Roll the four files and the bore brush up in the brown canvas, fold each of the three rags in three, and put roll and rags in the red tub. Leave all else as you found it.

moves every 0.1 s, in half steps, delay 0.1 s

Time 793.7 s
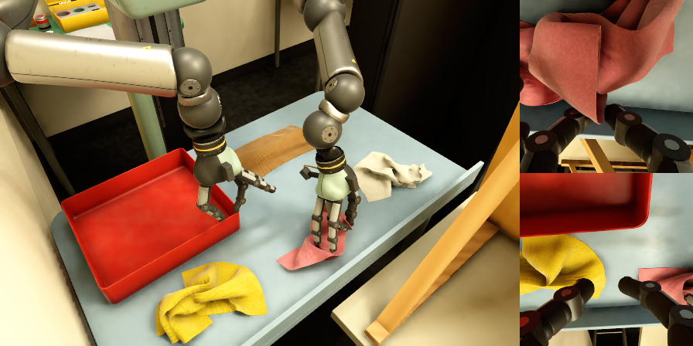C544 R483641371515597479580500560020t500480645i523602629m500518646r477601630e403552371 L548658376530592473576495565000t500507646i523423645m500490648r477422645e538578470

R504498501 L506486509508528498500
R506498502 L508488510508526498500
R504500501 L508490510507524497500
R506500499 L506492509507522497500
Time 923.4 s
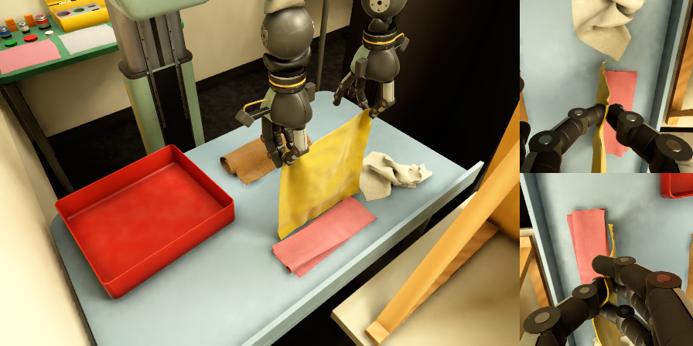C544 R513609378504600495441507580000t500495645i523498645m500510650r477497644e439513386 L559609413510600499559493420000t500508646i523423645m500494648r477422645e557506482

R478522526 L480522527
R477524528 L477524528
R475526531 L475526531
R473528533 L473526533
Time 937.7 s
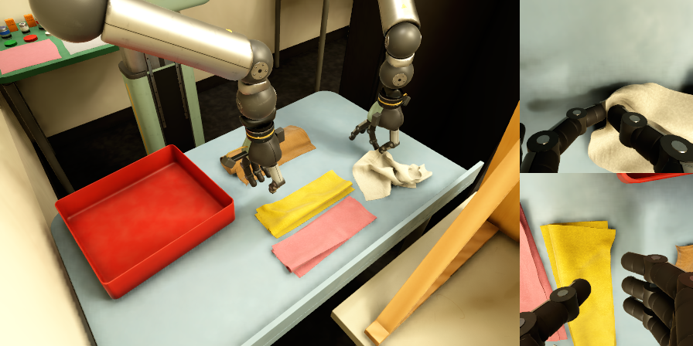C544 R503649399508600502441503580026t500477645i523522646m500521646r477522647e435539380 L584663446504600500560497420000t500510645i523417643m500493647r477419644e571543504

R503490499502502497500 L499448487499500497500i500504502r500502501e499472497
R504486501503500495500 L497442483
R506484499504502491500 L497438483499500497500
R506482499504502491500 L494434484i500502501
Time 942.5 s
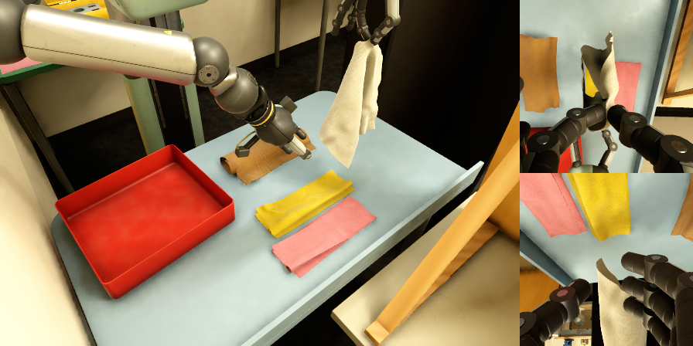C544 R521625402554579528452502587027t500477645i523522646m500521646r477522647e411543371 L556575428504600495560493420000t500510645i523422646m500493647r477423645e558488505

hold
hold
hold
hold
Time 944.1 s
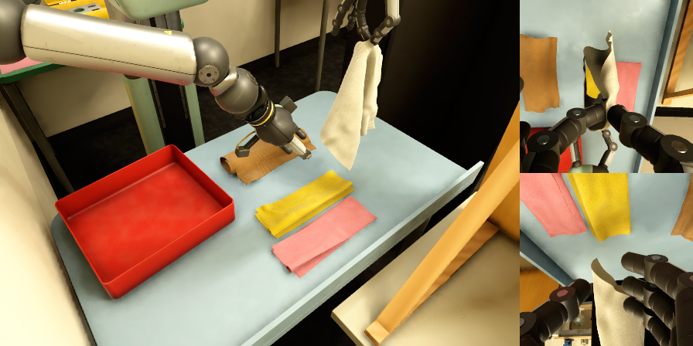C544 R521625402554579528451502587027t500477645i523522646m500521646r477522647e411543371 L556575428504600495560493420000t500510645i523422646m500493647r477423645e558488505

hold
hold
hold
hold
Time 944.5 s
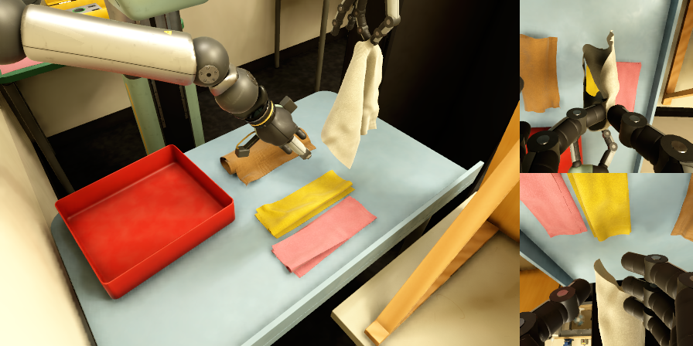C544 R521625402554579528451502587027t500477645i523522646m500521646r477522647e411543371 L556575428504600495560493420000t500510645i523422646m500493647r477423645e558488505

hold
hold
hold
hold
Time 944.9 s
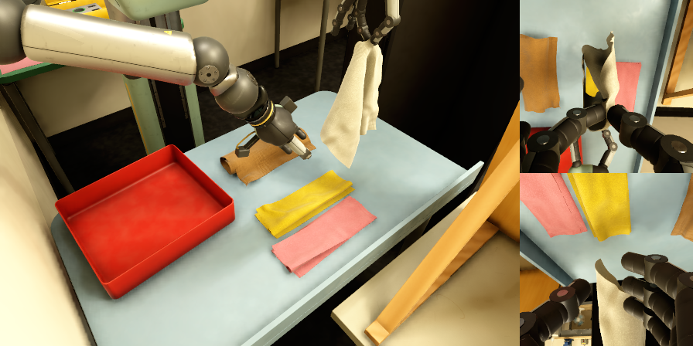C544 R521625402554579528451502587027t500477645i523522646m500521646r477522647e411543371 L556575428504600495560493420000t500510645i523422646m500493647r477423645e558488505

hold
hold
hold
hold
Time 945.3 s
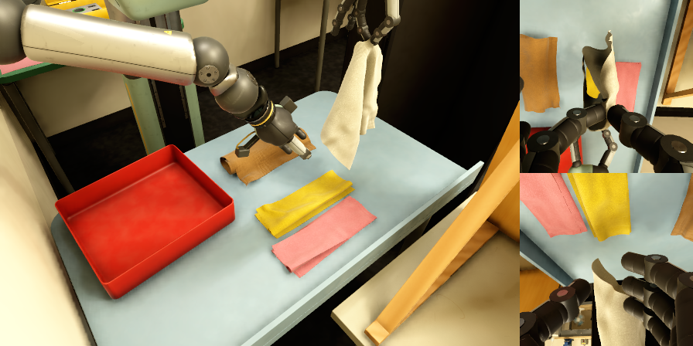C544 R521625402554579528452502587027t500477645i523522646m500521646r477522647e411543371 L556575428504600495560493420000t500510645i523422646m500493647r477423645e558488505

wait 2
L497498501500498500500
L497498501500496500500
L496498502500494500500
L498498503500492500500
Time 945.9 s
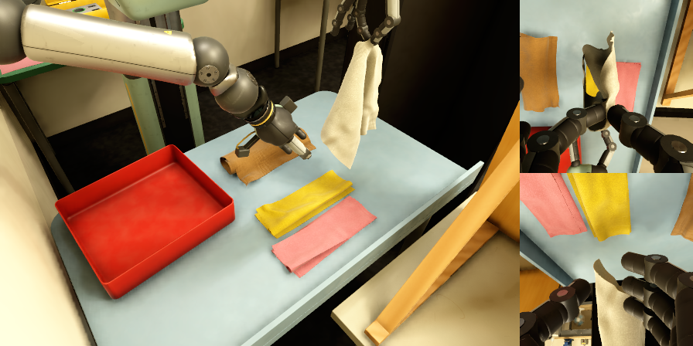C544 R521625402554579528452502587027t500477645i523522646m500521646r477522647e411543371 L556575428504600495561493421000t500510645i523422646m500493647r477423645e558488505

L499498502499490502500
L497498501499486502500
L497498501500484500500
L497498501500484500500
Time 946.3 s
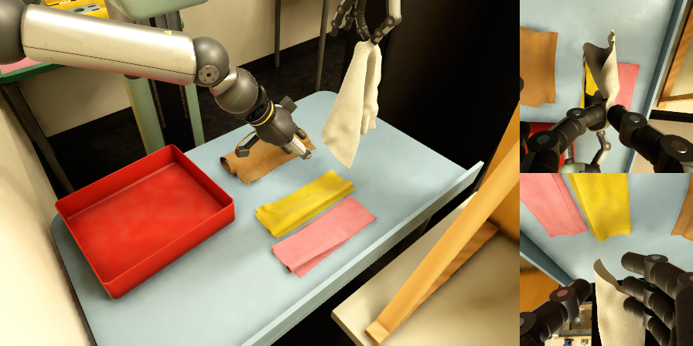C544 R521625402554579528452502587027t500477645i523522646m500521646r477522647e411543371 L556575428504600495567493426000t500510645i523422646m500493647r477423645e558489505

L497498501499482502500
L499498502499480502500
L499498502499480502500
L497498501499478502500e491492492
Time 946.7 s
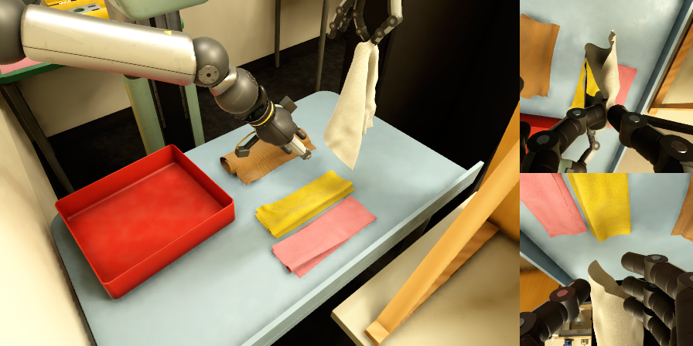C544 R521625402554579528452502587027t500477645i523522646m500521646r477522647e411543371 L556575427504600495577494436000t500510645i523422646m500493647r477423645e558490505

L497498501499476502500e484482492
L497498501500474500500
L496498502499472502500
L497498501499472502500
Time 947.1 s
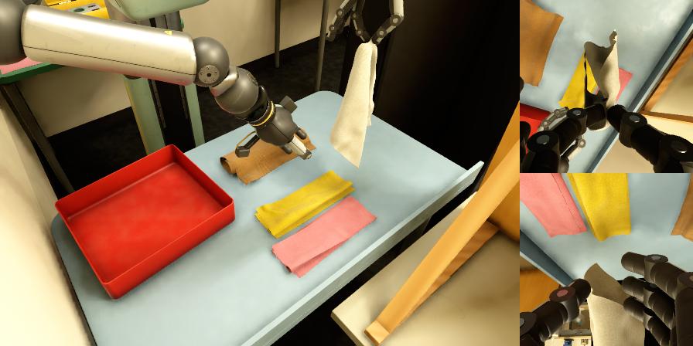C544 R521625402554579528451502587027t500477645i523522646m500521646r477522647e411543371 L556575427504600495587494451000t500510644i523422646m500493647r477423645e557487504

L499498502501470503500
L497500501501470503500
L497500501499468502500
L497498501499468502500
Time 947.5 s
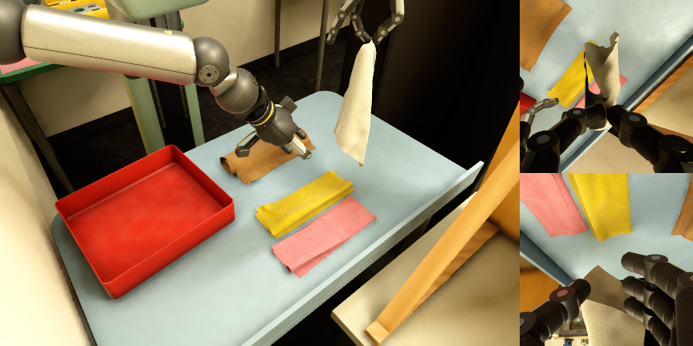C544 R522625402554580528452502587027t500477645i523522646m500521646r477522647e411543371 L556575427503600496596496472000t500510644i523422646m500493647r477423645e557489504

L497496501499466502500e492492490
L498498499499466502500e487484491
L497498501499466502500
L497498501501464503500
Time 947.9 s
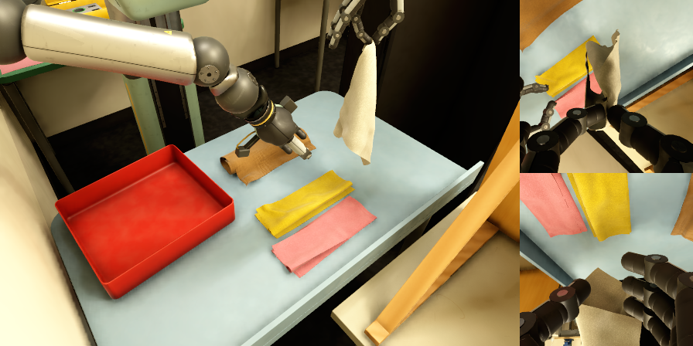C544 R522625402554579528451502587027t500477645i523522646m500521646r477522647e411543371 L556575427503600496600497497000t500510644i523422646m500493647r477423645e557487503

L498498499501464503500
L498500499499464502500
L497498501500464500500
L496498502500464500500e494496491
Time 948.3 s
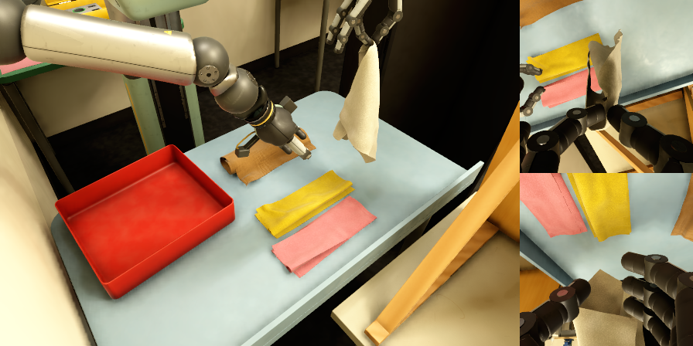C544 R521625402554579528452502587027t500477645i523522646m500521646r477522647e411543371 L556575426502600497598499520000t500510644i523422646m500493647r477423645e557489503

L497498501499462502500e488486492
L497496501499462502500
L497498501501462503500
L498500499501462503500
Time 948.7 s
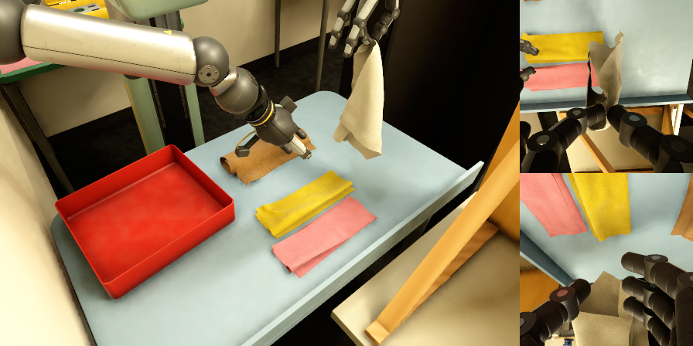C544 R521625402554579528451502587027t500477645i523522646m500521646r477522647e411543371 L556574426502600497588499547000t500510644i523422646m500493647r477423645e556487502

L498500499499464502500
L497498501499464502500e498502492
L496498502500464500500e491494492
L497496501500464500500e489490491
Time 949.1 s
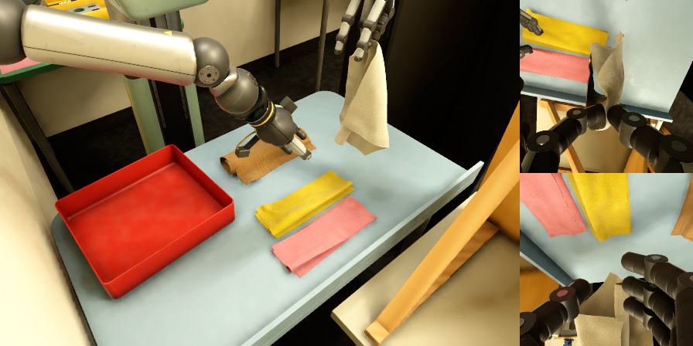C544 R522625402554580528452502587027t500477645i523522646m500521646r477522647e411543371 L556575426501600498571501570000t500510644i523422646m500493647r477423645e557489501

L497496501499464502500
L498498499499464502500
L499500502502466501500
L499500502502466501500e498502489
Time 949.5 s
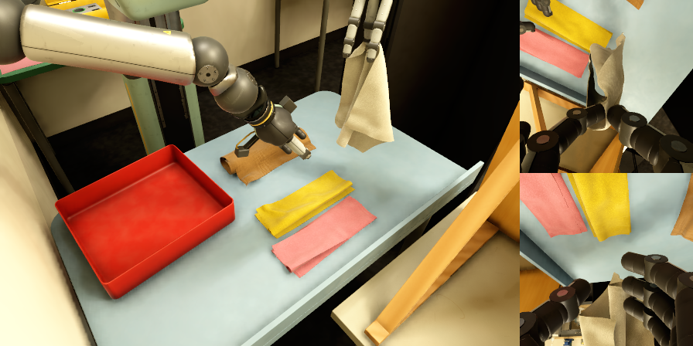C544 R521625402554579528452502587027t500477645i523522646m500521646r477522647e411543371 L556574425501600498549501587000t500510644i523422646m500493647r477423645e556488501

L497498501499466502500
L496498499499466502500
L497498501500468500500e493498488
L498498499500470500500e488488490
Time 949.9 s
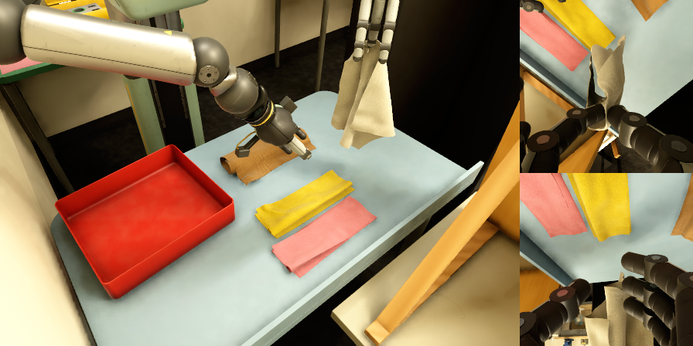C544 R521625402554579528451502587027t500477645i523522646m500521646r477522647e411543371 L556575425500600499522501598000t500510644i523422646m500493647r477423645e556489500

L497498501500470500500
L497498501500472500500
L497498501500472500500
L497498501499474502500
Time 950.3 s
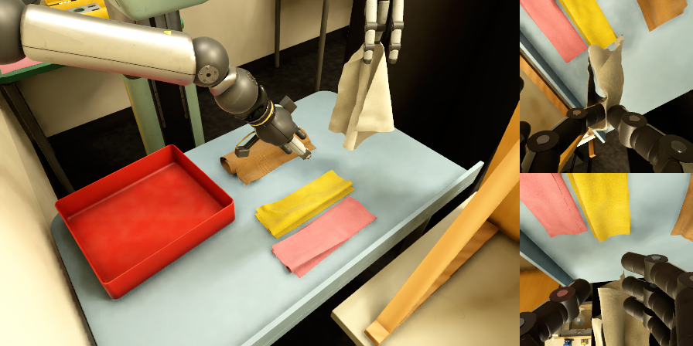C544 R521625402554579528452502587027t500477645i523522646m500521646r477522647e411543371 L556575425501600499499501600000t500510644i523422646m500493647r477423645e555488499

L499498502501474503500
L499498502502476501500
L497498501500478500500e494500491
L497498501500480500500e490492493
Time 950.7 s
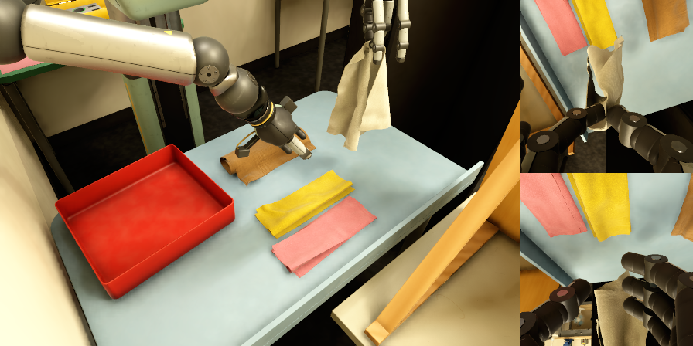C544 R522625402554580528452502587027t500477645i523522646m500521646r477522647e411543371 L556574425500600500480500598000t500510644i523422646m500493647r477423645e556489499

L496498502500482500500e488488492
L497498501500484500500
L497498501500484500500
L499500502500486500500
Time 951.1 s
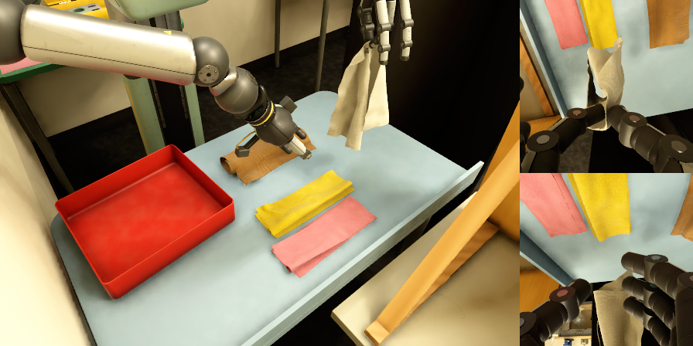C544 R521625402554579528451502587027t500477645i523522646m500521646r477522647e411543371 L556574424500600500468500595000t500510644i523422646m500493647r477423645e554487499

L499500502500488500500
L499498502500490500500
L497496501500492500500
hold
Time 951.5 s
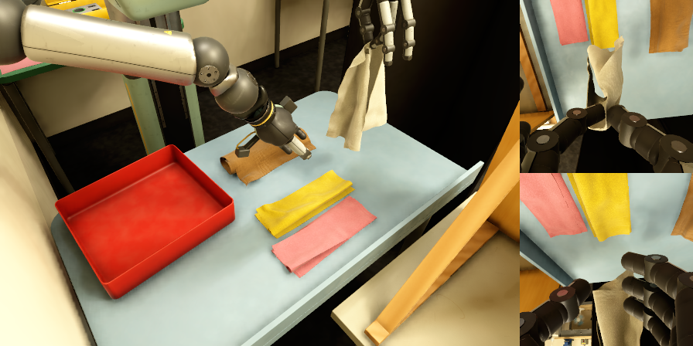C544 R522625402554579528452502587027t500477645i523522646m500521646r477522647e411543371 L556575424500600500457500590000t500510644i523422646m500493647r477423645e555488498

L496498502500498500500
hold
hold
hold
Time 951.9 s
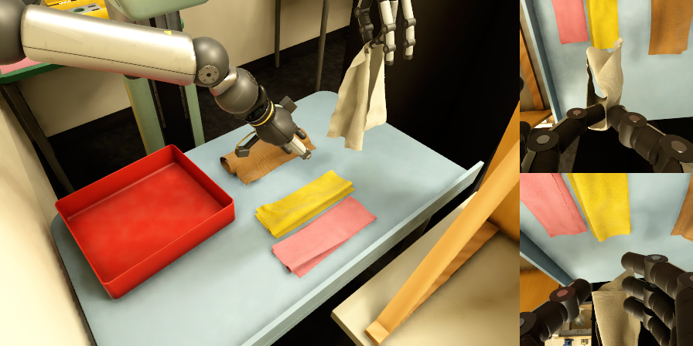C544 R521625402554579528451502587027t500477645i523522646m500521646r477522647e411543371 L556575424500600500455500589000t500510644i523422646m500493647r477423645e555488498

hold
R503504521502506494500
R506508542503512488500
R510512554504518486500
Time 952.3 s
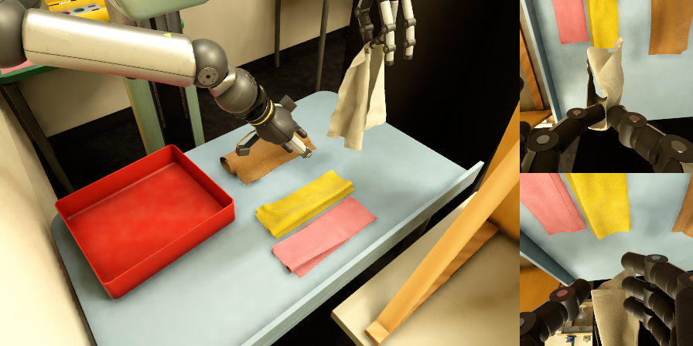C544 R522626405557578527454503589027t500477645i523522646m500521646r477522647e411544371 L556575424500600500455500589000t500510644i523422646m500493647r477423645e555488498

R516512559507520486500e498542506
R520512557507520486500e506542509
R521510548506520487500e512538510
R521508540507518490500
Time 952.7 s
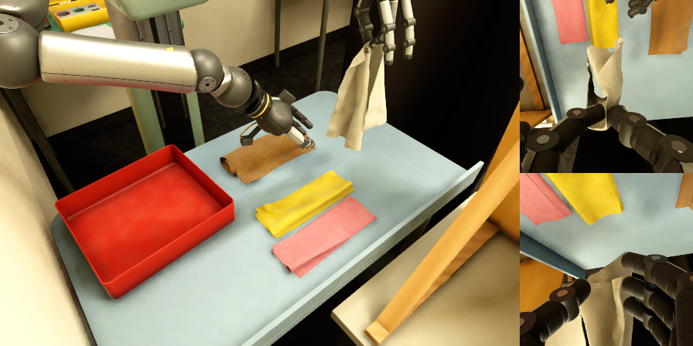C544 R526628416568570521468502595027t500477645i523522646m500522646r477522647e410553372 L555574424500600500455500589000t500510644i523422646m500493647r477423645e555488498

R520506535507516490500
R516502527506514492500
R509502518503510495500
R505500511
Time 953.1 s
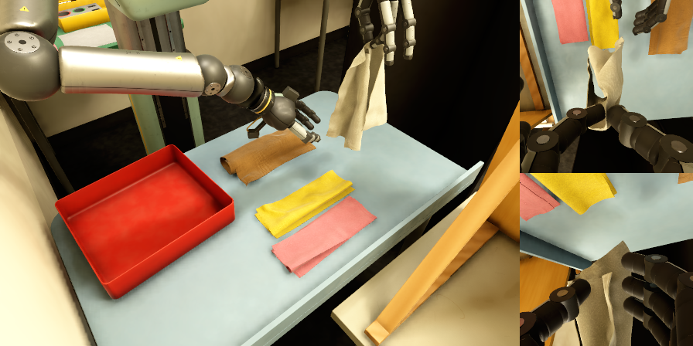C544 R531629422574565517478500598027t500477645i523522646m500522646r477522647e413560375 L556575424500600500455500589000t500510644i523422646m500493647r477423645e555488498

hold
hold
hold
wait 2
R507502500
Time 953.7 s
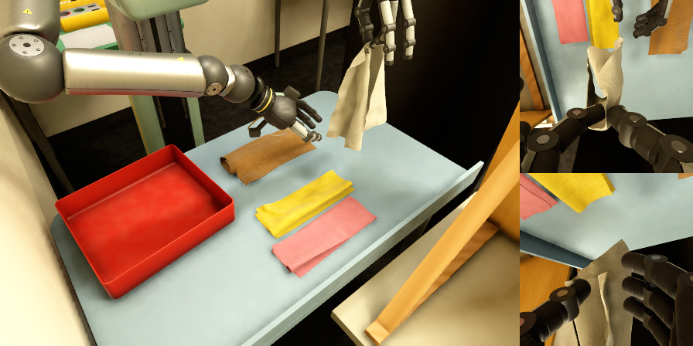C544 R531630423575565516480499598027t500477645i523522646m500522646r477522647e414561375 L556575424500600500455500589000t500510644i523422646m500493647r477423645e555488498

R519506500
R528508502
R529506503
R528504502
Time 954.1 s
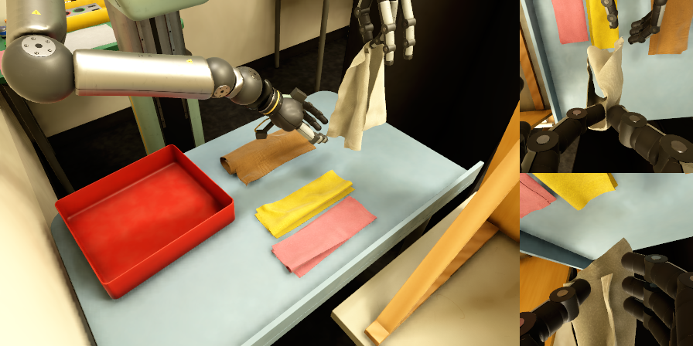C544 R536631423575565516480499598027t500477645i523522646m500522646r477522647e417562377 L556575424500600500455500589000t500510644i523422646m500493647r477423645e555488498

R524502504
R521502502
R519500503
R515500503
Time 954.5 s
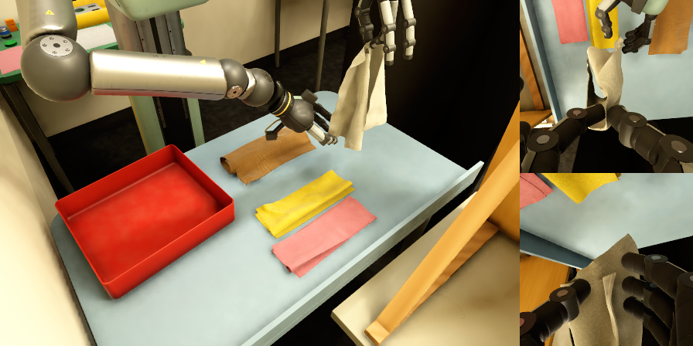C544 R542632423575565516480500598027t500477645i523522646m500522646r477522647e422563379 L556575424500600500455500589000t500510644i523422646m500493647r477423645e555488498

R511500502
hold
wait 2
Rt500503500i500497500m500497500r500496500
Rt500504500i500495500m500496500r500495500
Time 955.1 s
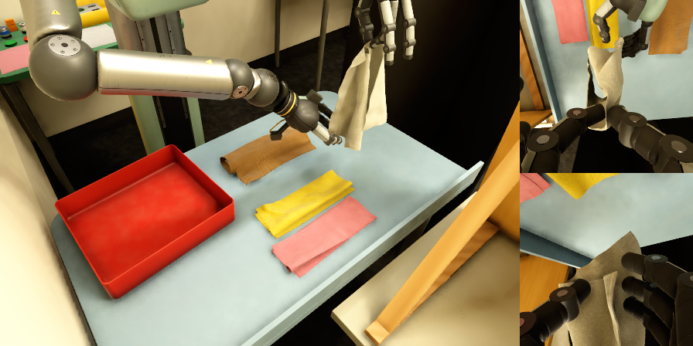C544 R544632424575565516480499598027t500477645i523522646m500522646r477522647e424563380 L556575424500600500455500589000t500510644i523422646m500493647r477423645e555488498

Rt500504500m500496500r500495500
Rt500504500i500495500m500496500r500495500
Rt500504500i500495500m500496500r500495500
Rt500504500i500495500m500496500r500495500
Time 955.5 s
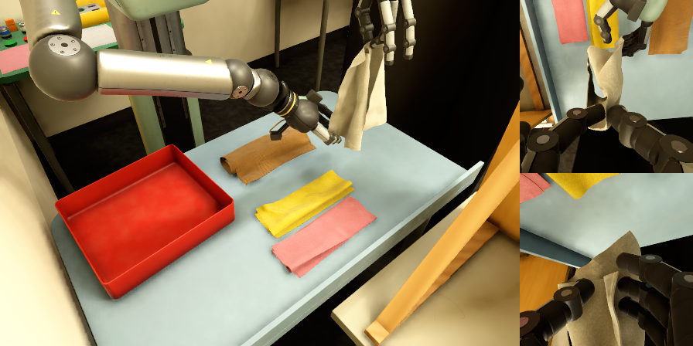C544 R544632424575565516480499598019t500481645i523517646m500517646r477517647e424563380 L556575424500600500455500589000t500510644i523422646m500493647r477423645e555488498

Rt500504500i500495500m500496500r500494500
Rt500504500i500495500m500496500r500494500
Rt500504500i500495500m500496500r500494500
Rt500504500i500495500m500496500r500494499
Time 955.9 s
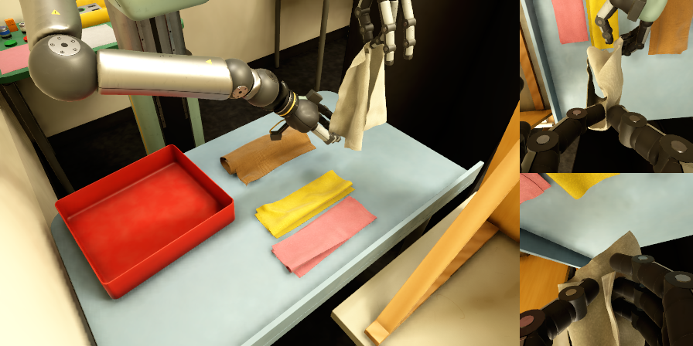C544 R544632424575565516480500598010t500485645i523511647m500513646r477510647e424563380 L556575424500600500455500589000t500510644i523422646m500493647r477423645e555488498

Rt500504500i500495500m500496500r500494499
Rt500504500i500495500m500496500r500495500
Rt500504500i500495500m500495500r500496500
Rt500504500i500495500m500495500r500496500
